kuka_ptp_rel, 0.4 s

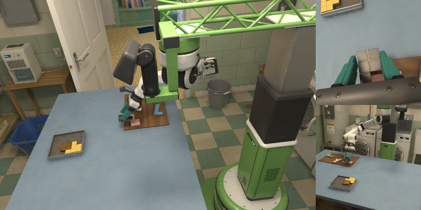R joints 129 69 -112 121 -113 43 -10, 617 -258 924, 64 5 -76, 7 -100 0, 52. Torso joints 493. Base. Camera 452 750 1693, -2 -81 -59, -99 8 -7

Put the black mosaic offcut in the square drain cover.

PTP_REL {A1 -17.68, A2 -5.23, A3 9.20, A4 -7.00, A5 -6.98, A6 6.05, A7 10.81}
GRIP(41.7)
